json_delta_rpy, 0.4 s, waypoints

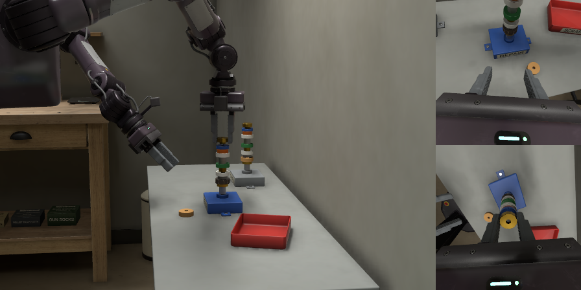R 555 1 186, 0 0 -100, 85 -53 0, 29. L 438 75 115, 59 -38 -71, -54 -84 1, 56. Base. Camera -102 -1484 467, 39 90 -18, 92 -40 0

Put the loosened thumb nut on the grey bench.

{"right": {"position": {"x": 0.1, "y": -0.4, "z": 2.9}, "rotation": {"roll": 0.1, "pitch": 0.1, "yaw": 48.6}, "grip": 0.00}, "left": {"position": {"x": -0.7, "y": -0.4, "z": -0.1}}, "base": {"forward": 0.3, "left": 0.0, "turn_left": 0.0}}
